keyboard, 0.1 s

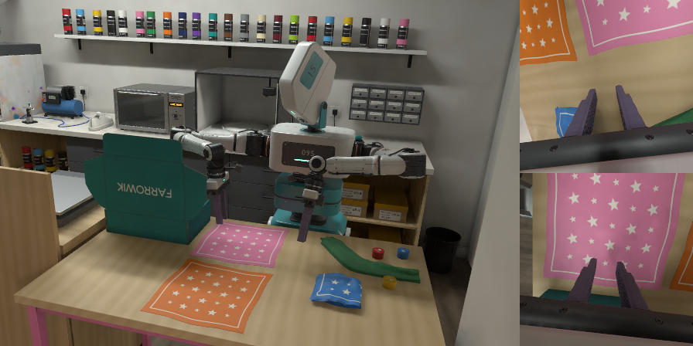R -118 662 1434, 11 99 -3, -26 1 -96, 36. L 169 658 1289, -19 92 -34, 23 38 90, 36. Base. Camera 747, 1 32 95, 100 -4 0

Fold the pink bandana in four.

R> f4 z2 L> a16 f3 w13 i3
